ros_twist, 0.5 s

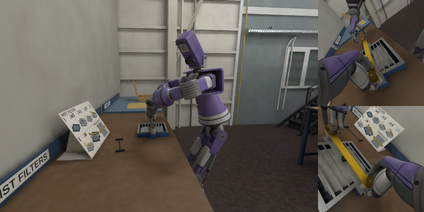R 412 -136 103, 0 0 -100, 92 39 0, 42, tips 15 18 124, 24 75 125, 6 75 125, -10 41 62. L 418 135 103, 0 1 -100, -6 100 1, 43, tips 15 -18 124, 24 -75 125, 6 -75 125, -10 -41 62. Base. Camera 481 1252 465, -9 -98 -19, -100 10 0

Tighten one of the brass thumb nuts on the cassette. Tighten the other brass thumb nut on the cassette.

right_twist: {linear: {x: -0.001, y: -0.001, z: 0.001}, angular: {x: 0.00, y: 0.00, z: 0.14}}
right_gripper: {position: 0.042}
right_thumb: {thumb_x: 0.000, thumb_y: 0.002, thumb_z: 0.000}
right_index: {index_x: 0.000, index_y: 0.000, index_z: 0.000}
right_middle: {middle_x: 0.000, middle_y: 0.000, middle_z: 0.000}
right_ring: {ring_x: -0.002, ring_y: 0.000, ring_z: 0.002}
left_twist: {linear: {x: -0.004, y: -0.002, z: 0.000}, angular: {x: 0.02, y: 0.01, z: 1.39}}
left_gripper: {position: 0.042}
left_thumb: {thumb_x: 0.000, thumb_y: 0.000, thumb_z: 0.000}
left_index: {index_x: -0.002, index_y: 0.002, index_z: 0.000}
left_middle: {middle_x: 0.000, middle_y: 0.000, middle_z: 0.000}
left_ring: {ring_x: 0.000, ring_y: 0.000, ring_z: 0.002}
cmd_vel: {linear: {x: 0.000, y: 0.000}, angular: {z: 0.000}}
